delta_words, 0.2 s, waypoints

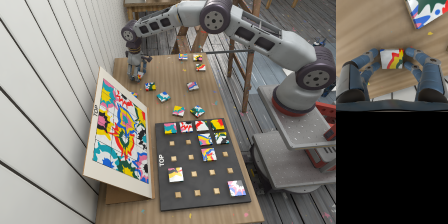R -169 729 847, -1 100 0, -36 -1 -93, 60, tips 18 -38 146, 18 38 147, -18 38 146, -18 -38 146. Camera 746, -1 78 63, 100 1 0

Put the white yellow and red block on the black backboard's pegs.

R down 1 close 12t500507500i500493500m500493500r500507500
